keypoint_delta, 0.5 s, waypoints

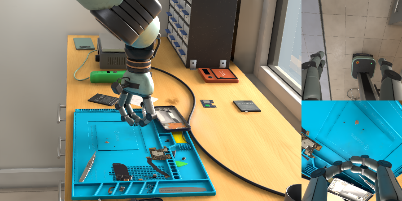R -7 547 1152, 0 100 0, -76 0 65, 0, tips 0 -7 129, 12 5 131, -12 4 130. L -817 435 1239, 0 100 0, 99 0 15, 126, tips 0 75 145, 12 -74 147, -12 -74 147. Camera 577, 2 38 92, 100 -6 0

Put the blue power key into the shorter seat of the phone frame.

R542511563500501503500500502t500502499i500497499m500500500 L500501501501499500501499500
